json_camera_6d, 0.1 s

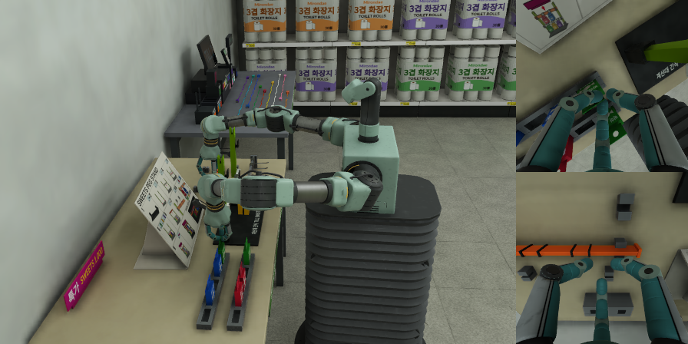R -214 13 2225, -7 89 45, -59 33 -74, 32, tips 0 -24 147, 20 12 147, -21 12 146. L -128 221 1724, 6 74 67, 9 -67 74, 6, tips 0 16 147, 7 -3 147, -8 -3 147. Base. Camera 1052, -3 -90 -44
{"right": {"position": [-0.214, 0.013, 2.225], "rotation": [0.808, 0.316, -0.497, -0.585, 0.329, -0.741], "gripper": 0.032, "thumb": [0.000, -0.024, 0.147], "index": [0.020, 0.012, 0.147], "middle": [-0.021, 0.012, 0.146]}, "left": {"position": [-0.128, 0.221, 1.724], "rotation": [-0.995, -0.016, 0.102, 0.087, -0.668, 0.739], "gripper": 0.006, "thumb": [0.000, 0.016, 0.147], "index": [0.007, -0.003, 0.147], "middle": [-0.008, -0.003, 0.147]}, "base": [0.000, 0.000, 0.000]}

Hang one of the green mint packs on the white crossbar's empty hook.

{"right": {"position": [-0.214, 0.013, 2.225], "rotation": [0.808, 0.316, -0.497, -0.585, 0.329, -0.741], "gripper": 0.032, "thumb": [0.000, -0.024, 0.147], "index": [0.021, 0.012, 0.147], "middle": [-0.021, 0.012, 0.147]}, "left": {"position": [-0.128, 0.214, 1.720], "rotation": [-0.995, -0.016, 0.103, 0.087, -0.668, 0.739], "gripper": 0.000, "thumb": [0.000, 0.016, 0.147], "index": [0.003, -0.005, 0.145], "middle": [-0.003, -0.003, 0.144]}, "base": [0.000, 0.000, 0.000]}
